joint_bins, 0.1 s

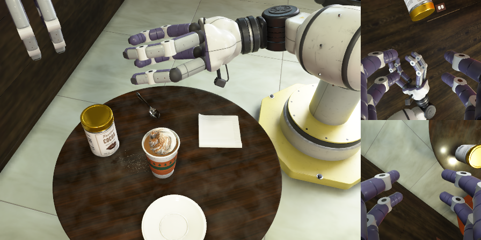R joints 115 29 -101 51 103 -99 -57, 939 -443 734, -1 0 -100, 20 98 0, 93, tips 29 -60 234, 29 59 235, -29 59 235, -29 -59 235. L joints 107 11 -108 112 4 -65 -8, 800 -211 733, 83 -53 -16, 55 74 40, 103, tips 29 65 234, 29 -65 235, -29 -65 235, -29 65 235. Torso joints 246. Camera 1125 325 1228, -42 -50 -76, -77 64 0

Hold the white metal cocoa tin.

129 126 126 130 130 129 132 119 128 128 128 128 128 128 128 128 128 128 128 128 123 119 134 120 137 113 134 130 128 128 128 128 128 128 128 128 128 128 128 128 127
